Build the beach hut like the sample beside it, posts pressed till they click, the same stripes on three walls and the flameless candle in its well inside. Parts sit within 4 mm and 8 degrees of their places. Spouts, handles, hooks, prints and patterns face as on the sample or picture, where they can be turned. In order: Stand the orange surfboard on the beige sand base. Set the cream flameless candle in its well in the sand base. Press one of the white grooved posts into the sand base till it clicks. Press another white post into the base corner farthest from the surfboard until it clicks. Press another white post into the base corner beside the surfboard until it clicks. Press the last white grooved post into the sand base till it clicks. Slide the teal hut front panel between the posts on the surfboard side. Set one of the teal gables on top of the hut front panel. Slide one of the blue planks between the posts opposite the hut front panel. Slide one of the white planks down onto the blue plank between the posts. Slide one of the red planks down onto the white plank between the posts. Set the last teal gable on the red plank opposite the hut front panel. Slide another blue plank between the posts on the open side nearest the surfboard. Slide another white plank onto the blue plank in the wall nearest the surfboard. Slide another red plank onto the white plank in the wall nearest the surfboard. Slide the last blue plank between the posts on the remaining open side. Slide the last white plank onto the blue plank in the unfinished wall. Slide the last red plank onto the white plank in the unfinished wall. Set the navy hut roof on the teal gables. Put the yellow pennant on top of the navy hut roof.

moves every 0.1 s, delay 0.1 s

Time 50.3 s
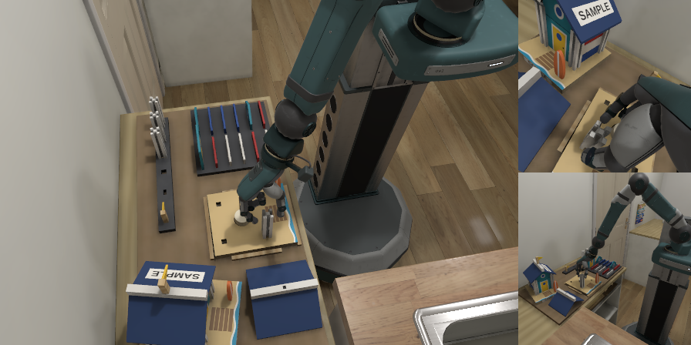C556 R501688347529592474404526486026t515518624i516576625m507544569e548557396

Rm500500504
hold
hold
R500492500
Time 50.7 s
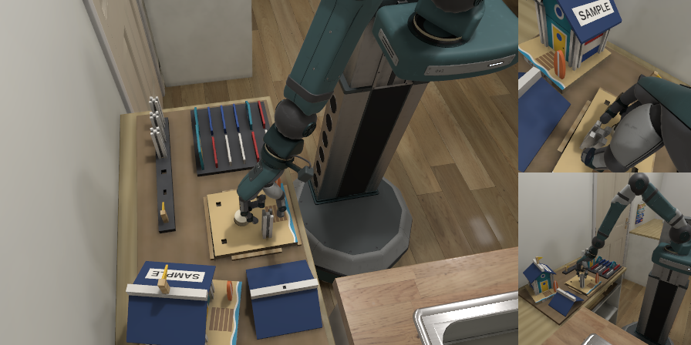C556 R501688347529592474404526486025t515519624i516574625m507543574e548557396

R498483501
R493473506
R486468513501500501500
R476473521503500502500
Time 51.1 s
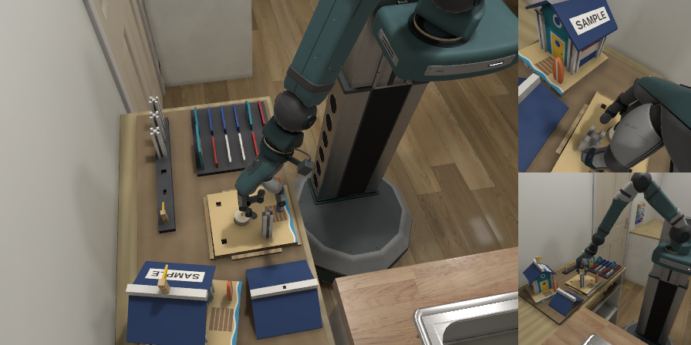C556 R499680348528593475404525487025t515519624i516574625m507544574e551551401

R467483529504500502500
R461493533504500503500
R460499534504500503500
R460502535504500503500
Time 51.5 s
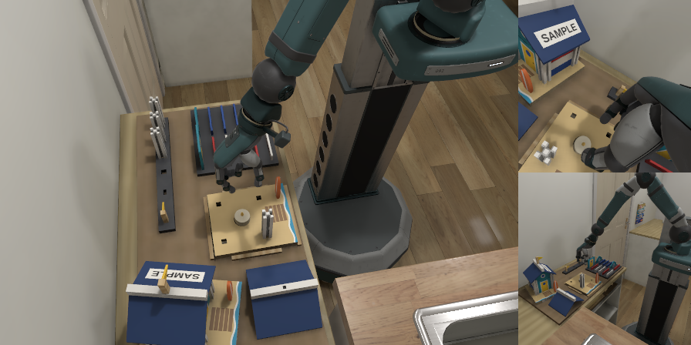C556 R485673361524595479403522488025t515519624i516574625m507544574e547550408

R459502535505500502500
R459502536505499502500
R459502536505499502500
R460501536505499503500
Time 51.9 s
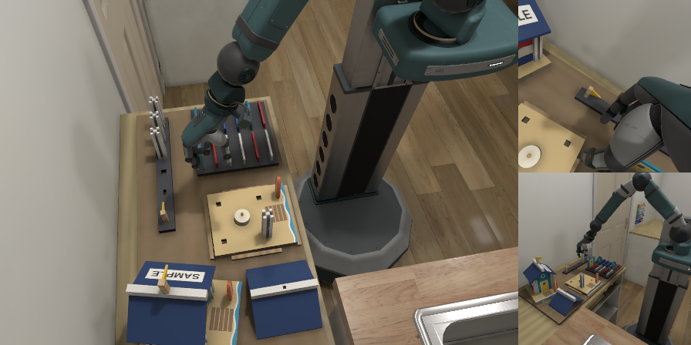C556 R468674375522597486403520489025t515519624i516574625m507544574e539555414

R460501535505498503500
R460501535505498502500
R460502535505498502500
R461503534505498502500
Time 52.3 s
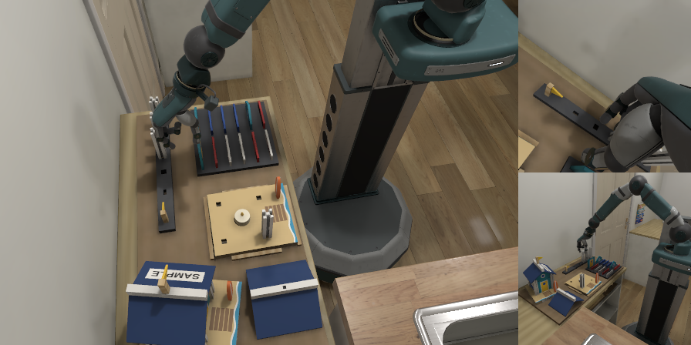C556 R451675390519598494402519488025t515519624i516574625m507544574e532562420

R464505532504497502500
R470509526504497501500
R477512520503498501500
R487513512
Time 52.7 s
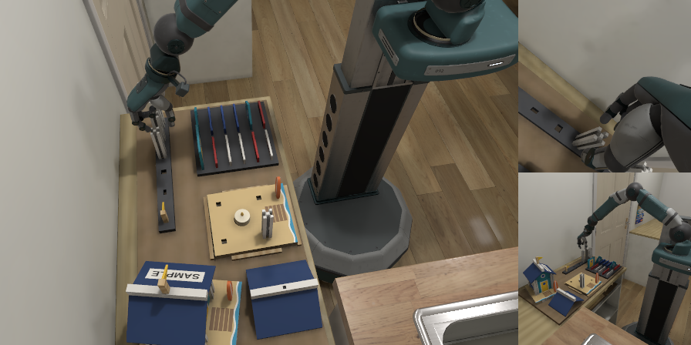C556 R437678402518598501403518485025t515519624i516574625m507544574e525571424

R495511506
R499506502
hold
hold
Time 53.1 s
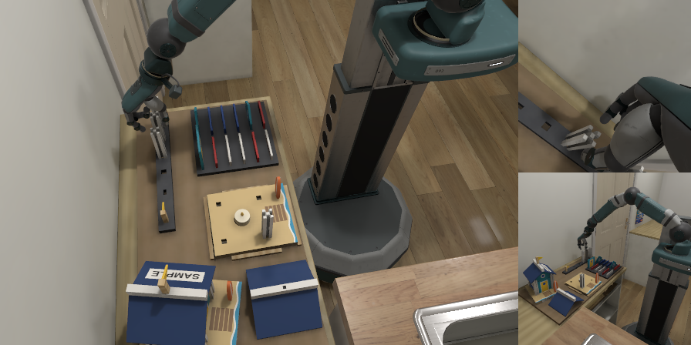C556 R434682405518598501403518485025t515519624i516574625m507544574e523573424

R501505500
R501509500
R500512500500499500500
R499512499
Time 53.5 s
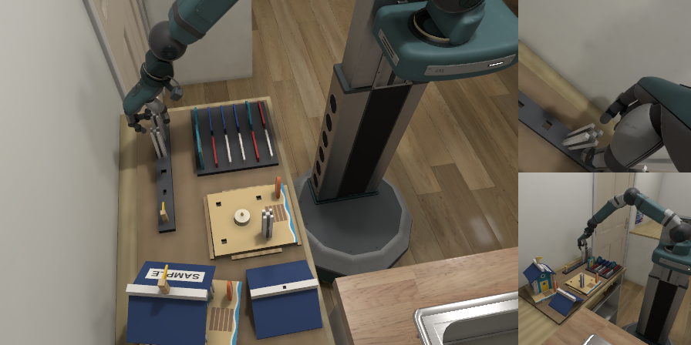C556 R434684405518598501403518485025t515519624i516574625m507544574e522575424

R500511499
R501509500
R500505500
hold
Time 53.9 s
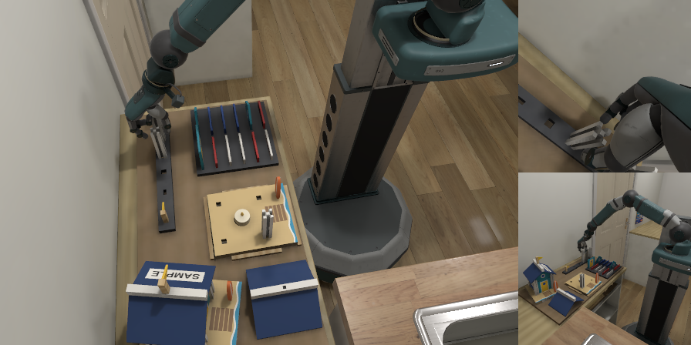C556 R434689405518598502403518484025t515519624i516574625m507544574e521578424

R500500500
Rt500505500i500497500
hold
Ri500497500
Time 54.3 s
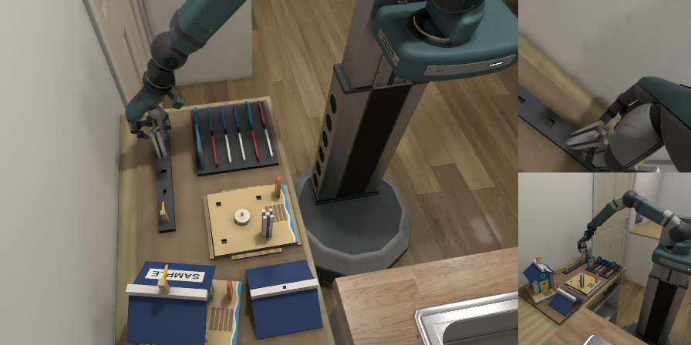C556 R434689405517598502403518484021t516522624i516572625m507544574e521578424

Rt500504500i500497500
Rt499504500i499497500
Ri499497500
Rt500504500i500497500
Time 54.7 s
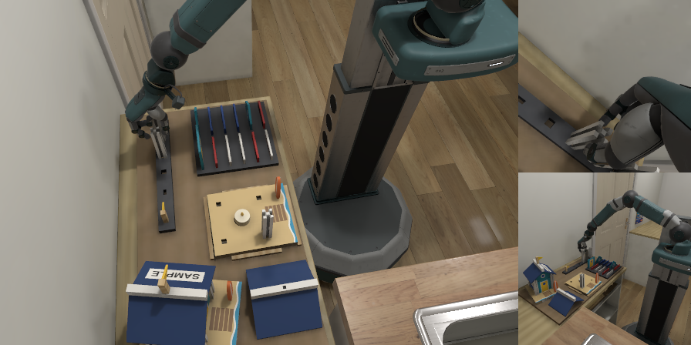C556 R434689405517598502403517484015t515526624i515569625m507544574e521578424

Rt500504500i500496500
Rt500504500
Rt500504500i500496500
Rt500504500i500496500
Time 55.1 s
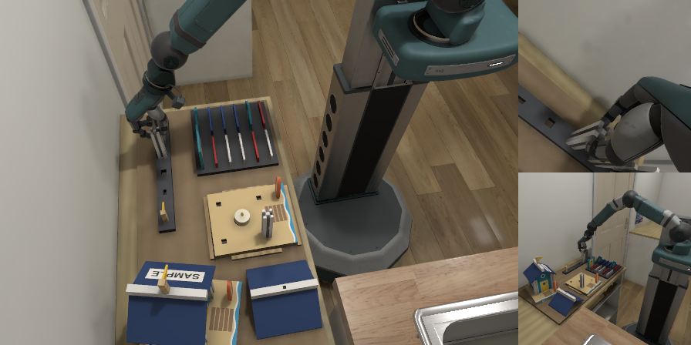C556 R434689405517598502403517484009t515531624i515566625m507544574e521578424

Rt500504500
Rt500501500i500499500
Rt500503499i500497499m500500498
Rt500505499i500495499m500500497
Rm500500497
Rm500500497
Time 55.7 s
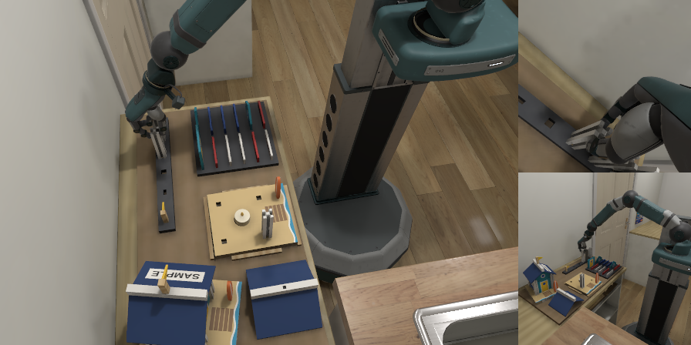C556 R434689405517598502403517484007t515532625i515564625m507544572e521578424

Ri501496499m500500497
hold
R500500499
R501499494500499500500
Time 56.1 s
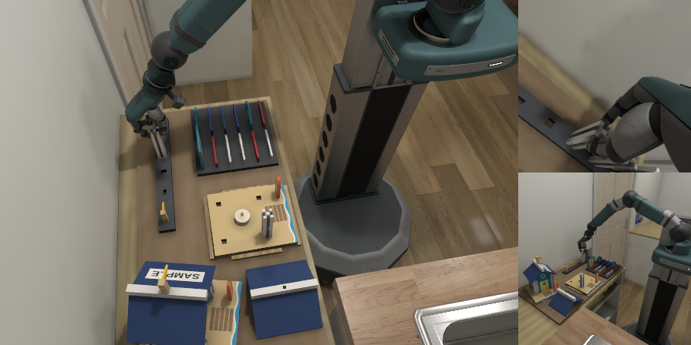C556 R434689405517598502403517484007t515532625i515564625m507544569e521578424

R502499489500498500500
R503499485500497500500
R503497485500497500500
R503491488500498500500
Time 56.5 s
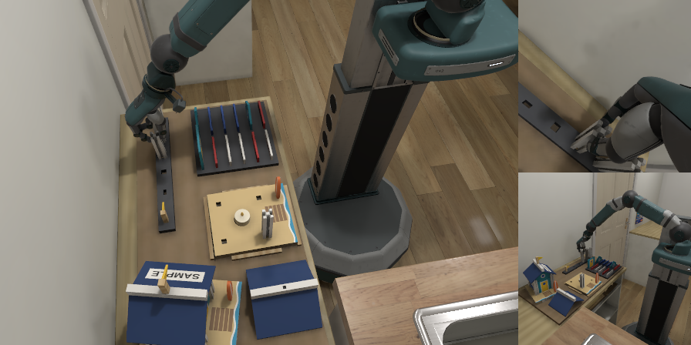C556 R435689400517598502403518481007t515532625i515564625m507544569e522577421

R503484490
R508479487499500500500
R515478481497501500500
R523482471496502501500
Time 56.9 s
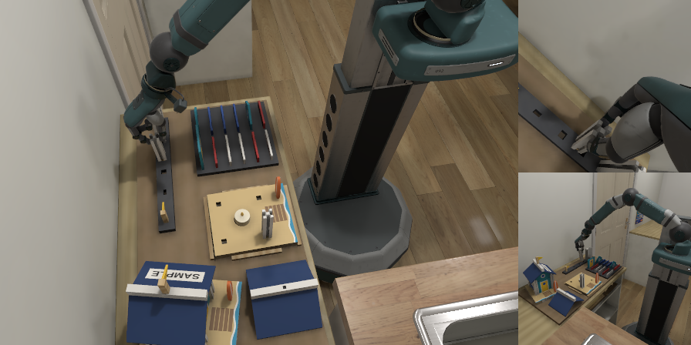C556 R438682395517599501403517480006t515533625i516564625m507544569e526571419

R529488463495502500500
R532492459494502500500
R532494458494502500500
R532494459494502499500
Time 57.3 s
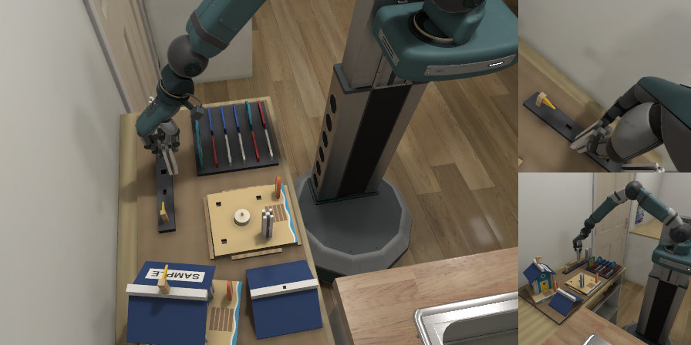C556 R450677379516598493403515482006t515533625i516564625m507544569e533563413

R533494458494502499500
R533495458493502499500
R532498459493502499500
R530505461494501499500
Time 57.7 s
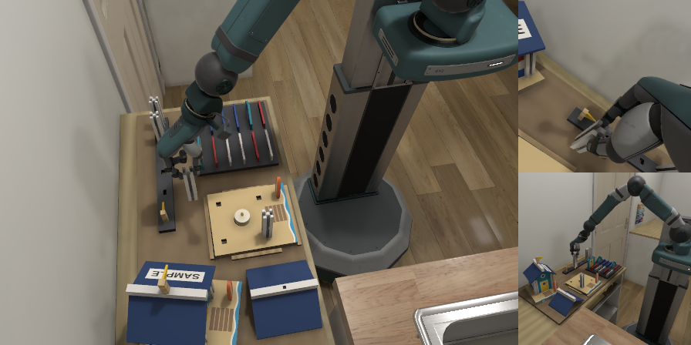C556 R463674361517597483402514483006t515533625i516564625m507544569e539559406

R527510464495501499500
R522514471496501499500
R518516477497500499500
R513514484498500499500
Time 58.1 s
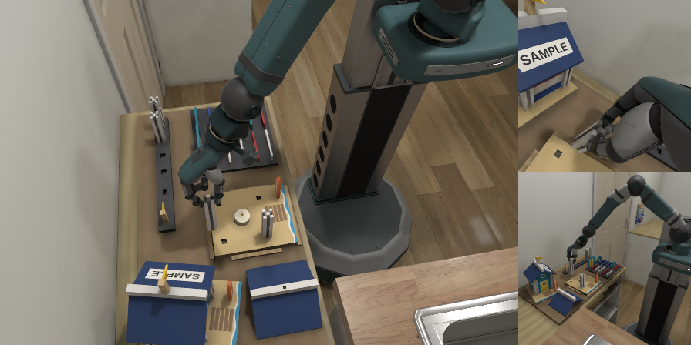C556 R473679348518596476402514483006t515533625i516564625m507544569e541561400

R508510490
R504505495499500500500
hold
hold
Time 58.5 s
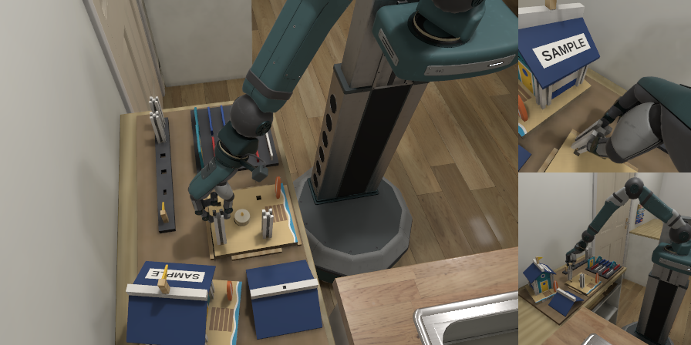C556 R476683344519595475403514483006t515533625i516564625m507544569e541562398

Rt501504499i500496499
hold
R499501501501501498500
R498502503502502496500
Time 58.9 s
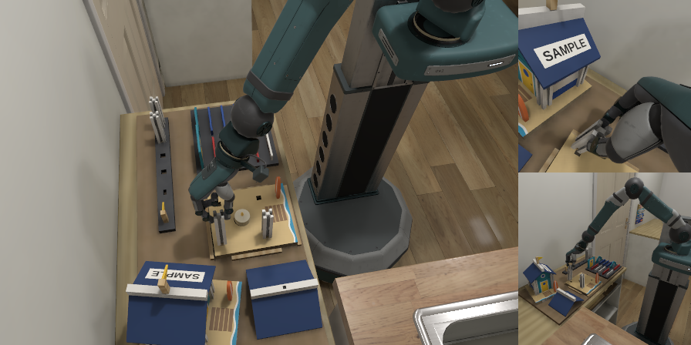C556 R476683344519595475403515483006t515533625i515564625m507544569e541562398

R497502503503502495500
R497501503503501495500
R498502502
R499503501
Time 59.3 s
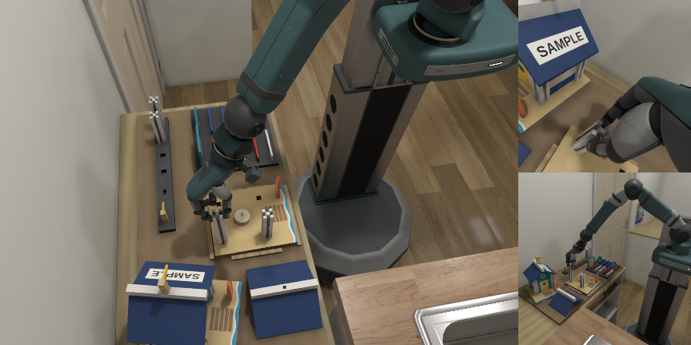C556 R475683345525594478403522486006t515533625i515564625m507544569e540564398

R500505500
R501504500
R502503498
R503502495500499500500
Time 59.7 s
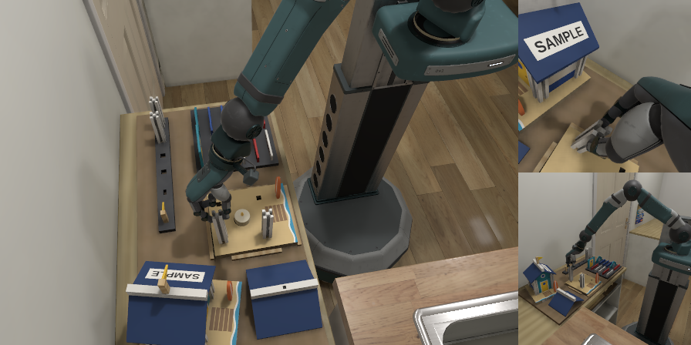C556 R476685345525594478404522486006t515533625i515564625m507544569e539565397

R504502494
R504502494500499500500
R503501496500499500500
hold
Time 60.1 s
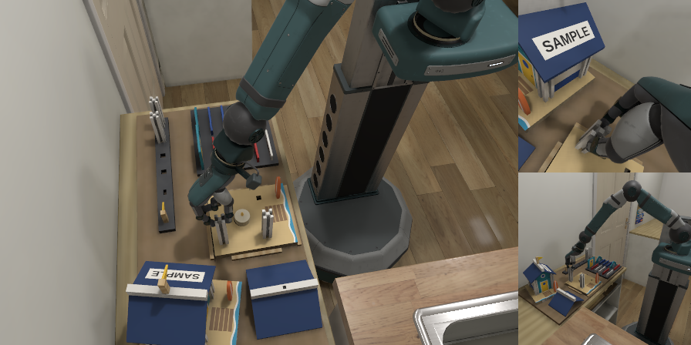C556 R477686343525594478404522484007t515532625i515564625m507544569e540566396

hold
hold
R501501499t501508498i501493499m500500499
R502504499t501509497i501492498m500500497
R501507499i501491498
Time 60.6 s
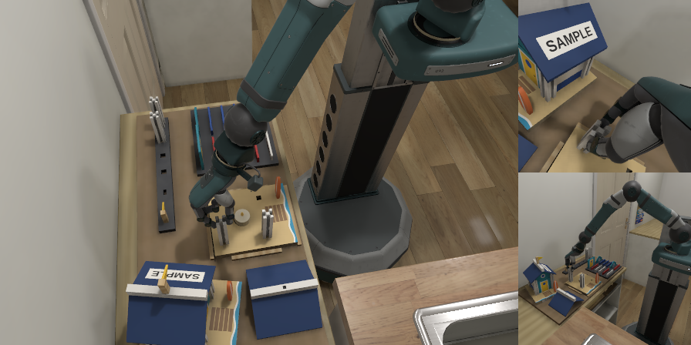C556 R477687343525594478404522484006t515533625i515564626m507544568e540566396

R501509500t501509497m500500497
R501510500t501510497i501491498m500500497
R501513500t501513496i501491497m500501498
Rt501516495i501490497m500501498
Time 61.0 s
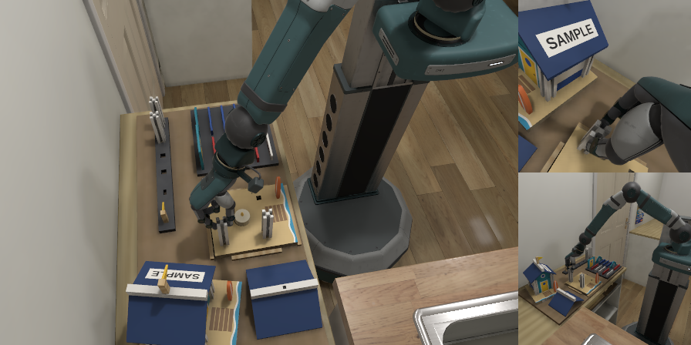C556 R477688342524594478404521484006t516531624i516561625m507544564e539567396

Rt501517495i502488496
R503510500t501519495i502486496
Rt501520494i502485495
R503509500
R502504500
R502499500i503485495
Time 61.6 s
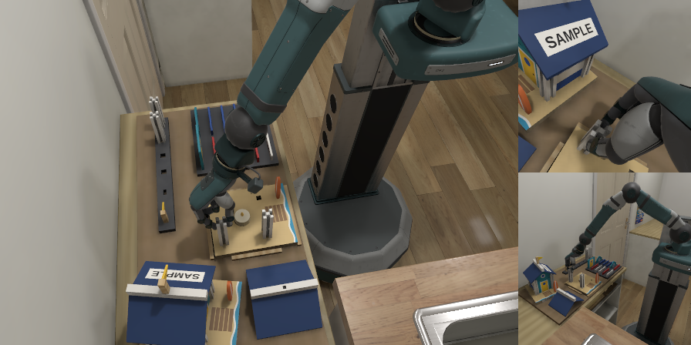C556 R477688343525594478404521484006t516532624i516561624m507545563e539567396

R502499500
R502499500
hold
R501500499t501514496i502487496
Rt500504499i500495499
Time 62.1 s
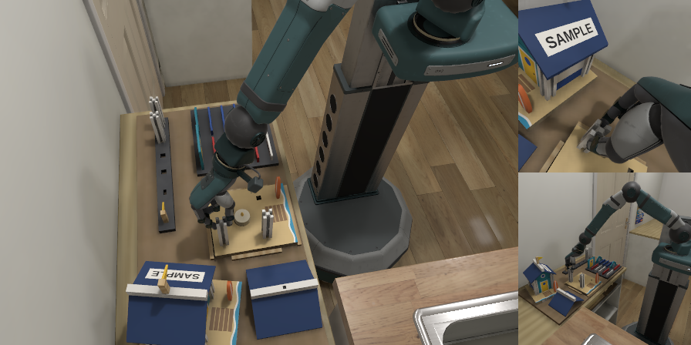C556 R477688343525594478404522484006t516533625i516563625m507545563e539567396

Rt500499500i500501500
Rt500497500i500503500
Rt500495500i500505500
R501501499t500486499i500512500m500499505
Rt499488500i499514500m500498507
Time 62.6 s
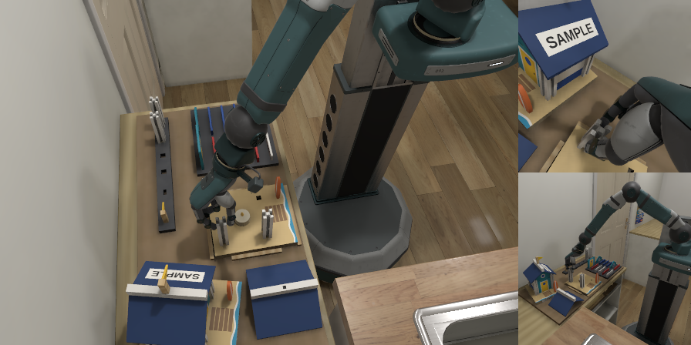C556 R477688343525594479404522484015t516527625i516569625m507544564e539567396

Rt499492500i499507500m499498508
Rt500498500i499500500m499500506
Ri500497500m499501504
Rm500501503
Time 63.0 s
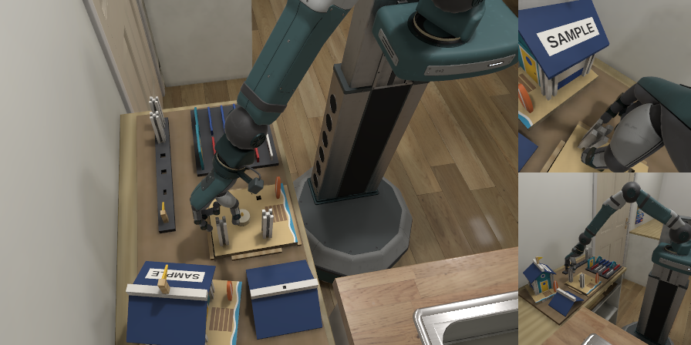C556 R477688342525594479404522484025t515519624i515575625m506543572e539567396

hold
hold
R500492500
R500482501
R499469504
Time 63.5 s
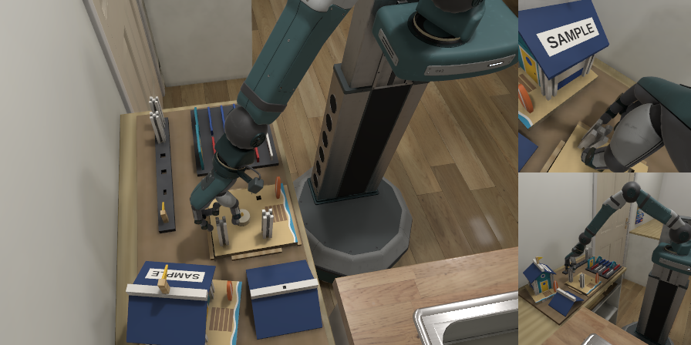C556 R477686342525594478404522484025t515519624i515575625m506544574e540564397

R495461509501500500500
R487464521502500501500
R479474533503500502500
R475488541504499502500
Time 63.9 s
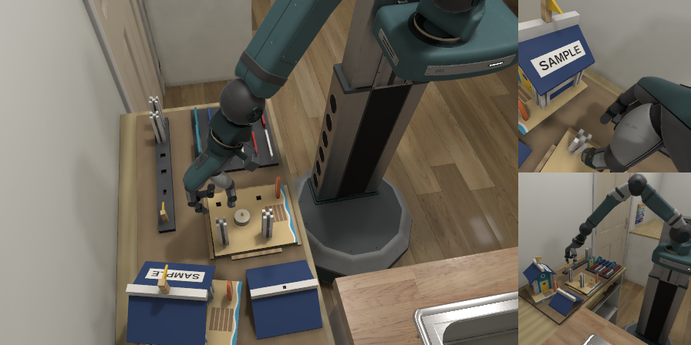C556 R474671349524595480403521485025t515519624i515575625m506544574e543556404

R473498545505499502500
R471504547505500502500
R471505548505500502500
R471505547505500502500
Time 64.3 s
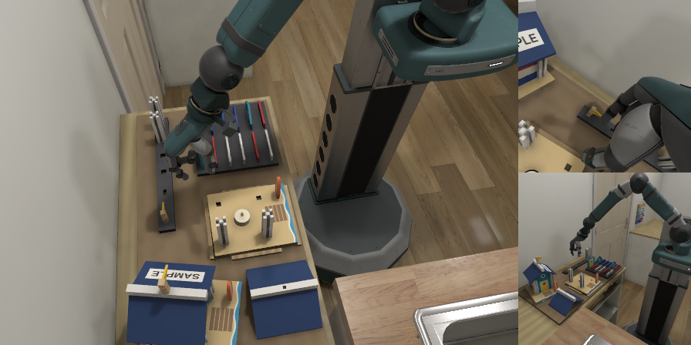C556 R462671368521597487403519486025t515519624i515575625m506544574e538557411

R471505547505500502500
R471505547505499502500
R472505548505499502500
R472505548505499502500
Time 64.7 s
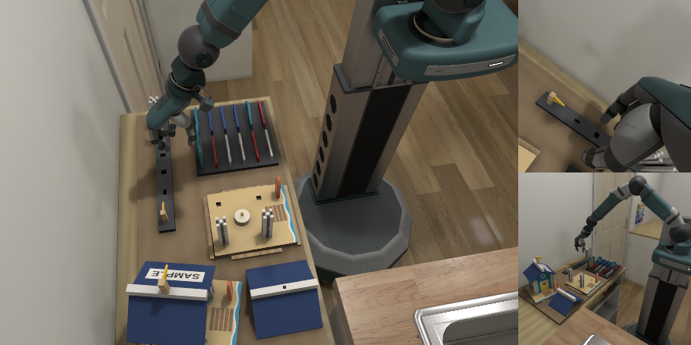C556 R450673387519598494403518486025t515519624i515575625m506544574e532561419

R472505547505499501500
R472506546505499501500
R473507544505499501500
R478511537504499501500
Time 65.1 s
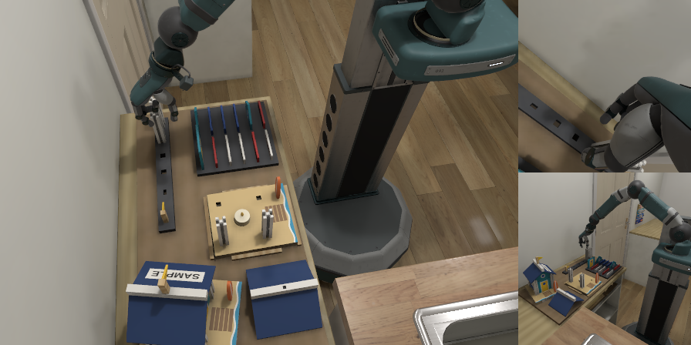C556 R438675407518598501403518486025t515519624i515575625m506544574e526567427

R484515528503499501500
R491515516502499501500
R496512507
R499507503
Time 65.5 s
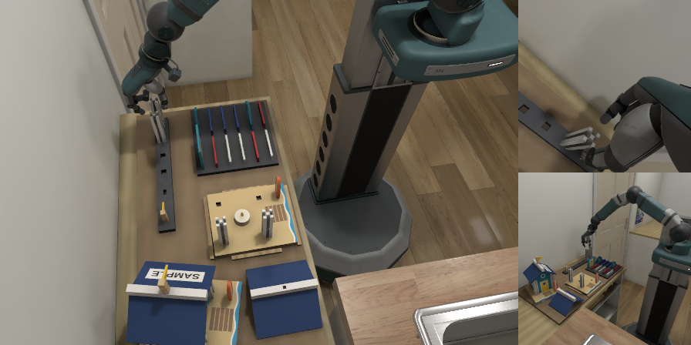C556 R432681417517598505403517485025t515519624i515575625m506544574e523573430

hold
hold
hold
R500504500
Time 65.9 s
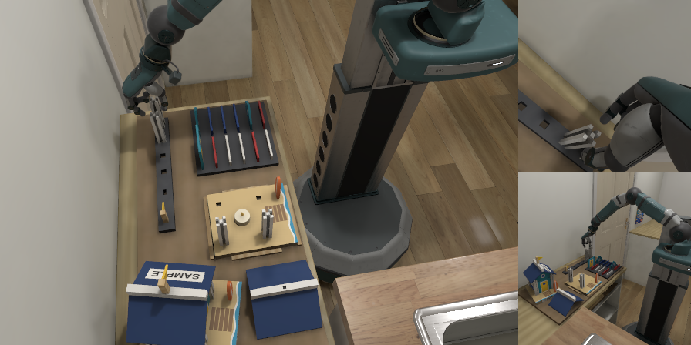C556 R432682418517598505403517485025t515519624i515575625m506544574e522573430

R500509500
R500511500
R500511500
R501511500
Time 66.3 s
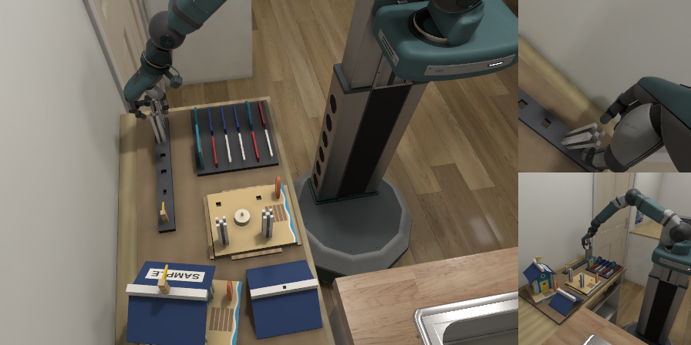C556 R432686418517598505403517485025t515519624i515575625m506544574e521576430

R501509500
R500505500
hold
hold
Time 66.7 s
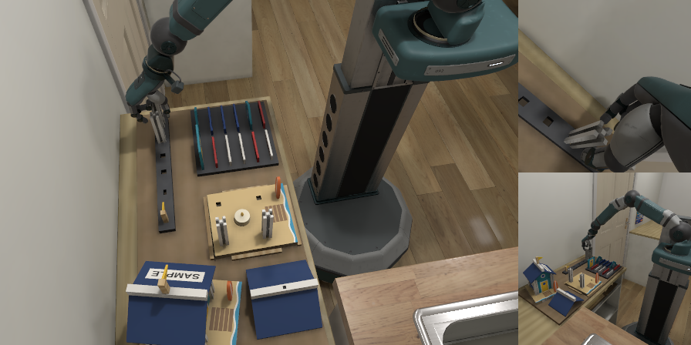C556 R432689418517598505403517485025t515519624i515575625m506544574e520578430

Rt500505500i500495500
hold
Ri500495500
Rt500504500i500495500
Rt500504500i500495500
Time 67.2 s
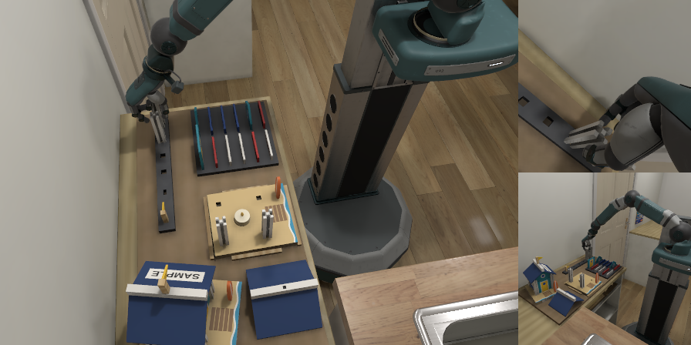C556 R432689418517598505403517485018t516524624i515570625m506544574e520578430

Rt500504500i500495500
Rt500504500i500495500
Rt500505500i500495500
Ri500495500
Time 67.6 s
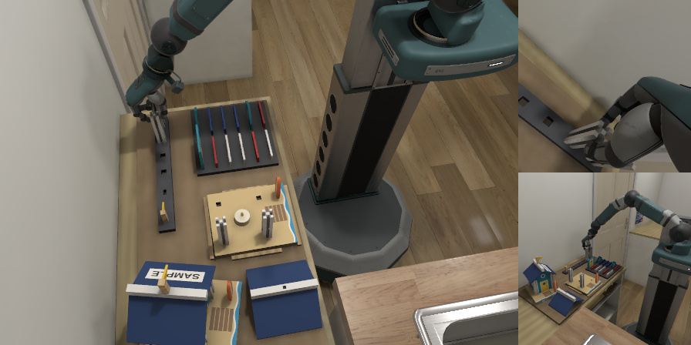C556 R432689418517598505403517485010t516528625i516564626m506544574e520578430

Rt499502500
Rt500503499i501496499m500500499
Rt500504498i501495498m500500497
Rt501507498i501493498
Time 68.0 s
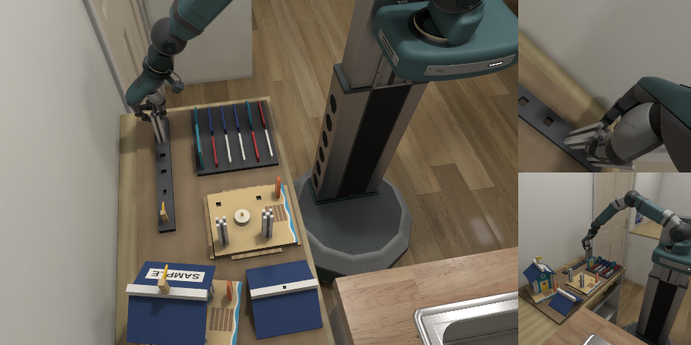C556 R432689418516598505403517485008t515529625i516562626m506544574e520578430

Rm500500497
Rm500500497
Rt500506499m500500497
hold
